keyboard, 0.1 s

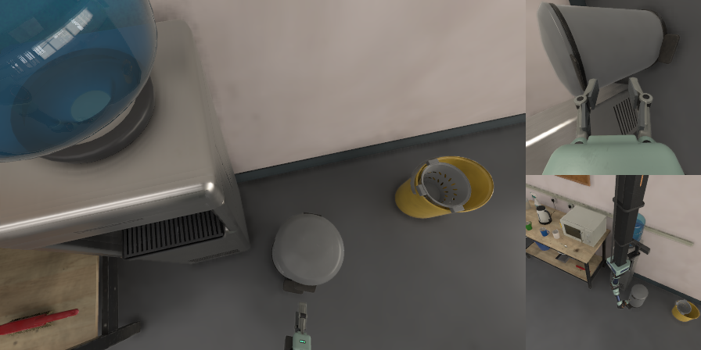R 129 943 -133, 14 60 79, -10 80 -59, 50. Base. Camera 1269, 0 93 36, 100 0 0

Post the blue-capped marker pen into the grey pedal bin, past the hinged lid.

> a1 r13 s10 k1 z19
